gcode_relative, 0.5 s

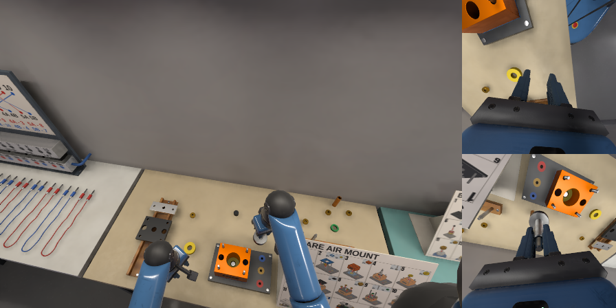R 390 -151 1042, 10 6 -99, -22 97 4, 19. L 340 147 920, 9 -8 -99, -71 70 -12, 36. Base. Camera 109 -9 1765, 67 -7 -74, -11 -99 0

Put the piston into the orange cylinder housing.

T1 G91 G1 X-34.9 Y95.9 Z-34.5 A-3.2 B4.8 C-0.2 S0.0
